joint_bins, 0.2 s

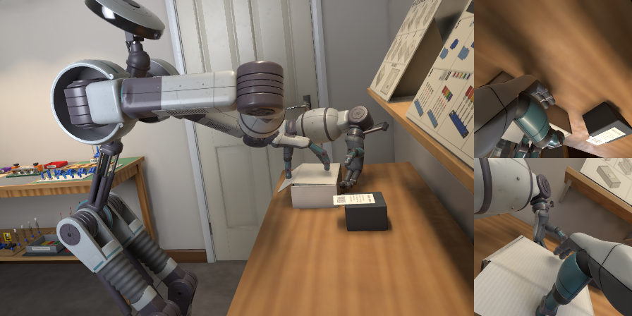R joints 116 7 -111 115 33 -91 122, 611 197 102, 23 8 -97, 97 -6 23, 119, tips 22 -14 152, 30 130 153, 6 130 155. L joints 76 36 -42 70 96 -103 100, 751 180 83, -35 -92 -18, 10 -22 97, 69, tips 21 -13 153, 30 -102 155, 6 -102 155. Torso joints 448. Base. Camera 706 -1168 495, -24 94 -23, 97 22 -13

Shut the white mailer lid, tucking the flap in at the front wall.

128 136 139 125 147 140 117 255 127 128 128 128 128 128 128 128 128 128 128 128 128 128 128 128 148 128 128 128 128 128 128 128 128 128 128 128 128 128
